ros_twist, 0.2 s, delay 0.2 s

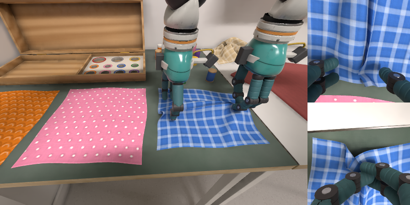R 436 -231 42, 0 -1 -100, -100 0 0, 0, tips 0 12 139, 12 10 142, -12 18 145. L 443 -63 30, 0 1 -100, -100 -1 0, 55, tips 0 37 145, 12 -36 147, -12 -35 146. Base. Head -3 42. Camera 191 -4 264, 74 -4 -67, -5 -100 0

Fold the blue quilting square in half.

right_twist: {linear: {x: 0.000, y: 0.000, z: 0.000}, angular: {x: 0.00, y: 0.00, z: 0.00}}
right_gripper: {position: 0.000}
right_thumb: {thumb_x: 0.000, thumb_y: 0.000, thumb_z: 0.000}
right_index: {index_x: 0.000, index_y: 0.000, index_z: 0.000}
right_middle: {middle_x: 0.000, middle_y: 0.000, middle_z: 0.000}
left_twist: {linear: {x: 0.002, y: 0.001, z: -0.027}, angular: {x: 0.00, y: 0.00, z: 0.00}}
left_gripper: {position: 0.055}
left_thumb: {thumb_x: 0.000, thumb_y: 0.000, thumb_z: 0.000}
left_index: {index_x: 0.000, index_y: 0.000, index_z: 0.000}
left_middle: {middle_x: 0.000, middle_y: 0.000, middle_z: 0.000}
cmd_vel: {linear: {x: 0.000, y: 0.000}, angular: {z: 0.00}}
head: {pan: 0.00, tilt: 0.00}
